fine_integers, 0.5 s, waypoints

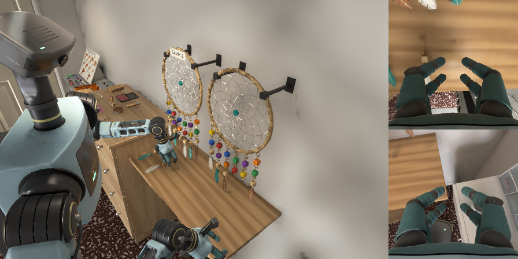R 436 -174 163, 63 12 -77, 19 -98 0, 29, tips 19 -22 131, 19 23 131, -19 22 131, -19 -22 131. L 377 369 90, 19 4 -98, 35 -94 3, 28, tips 19 23 131, 19 -22 131, -19 -22 131, -19 22 131. Base. Camera 269 -566 874, 21 82 -54, 97 -25 -1
43574,-17424,16261,-28796,-2790,-10469,2877,1898,-2224,13145,1857,2274,13057,-1857,2205,13109,-1857,-2232,13110,37662,36876,9043,-30744,-5596,-2988,2831,1851,2254,13071,1857,-2197,13105,-1857,-2195,13073,-1857,2181,13078,0,0,0

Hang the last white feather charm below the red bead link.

43594,-17379,16259,-28791,-2774,-10466,2916,1896,-2219,13149,1857,2282,13052,-1857,2238,13117,-1857,-2202,13127,33639,44061,6648,-30886,-6129,-17,2941,1851,2343,13085,1857,-2230,13113,-1857,-2199,13043,-1857,2167,13048,3,12,-1
